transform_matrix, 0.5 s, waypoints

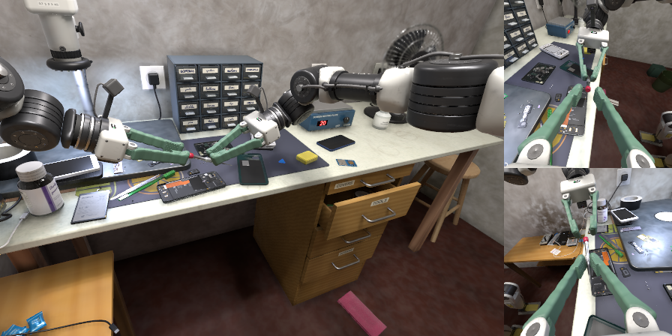R 774 12 98, -8 92 -39, 100 9 0, 8. L 767 96 124, 9 -90 -43, -100 -8 -4, 25. Camera 247 182 413, 75 -39 -53, -42 -90 7
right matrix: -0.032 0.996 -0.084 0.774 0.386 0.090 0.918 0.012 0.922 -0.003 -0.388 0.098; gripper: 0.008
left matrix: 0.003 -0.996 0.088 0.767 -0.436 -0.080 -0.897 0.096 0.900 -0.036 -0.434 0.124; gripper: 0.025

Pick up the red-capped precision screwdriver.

right matrix: -0.032 0.996 -0.084 0.774 0.386 0.090 0.918 0.012 0.922 -0.003 -0.387 0.098; gripper: 0.007
left matrix: 0.003 -0.996 0.087 0.769 -0.436 -0.080 -0.896 0.057 0.900 -0.035 -0.435 0.105
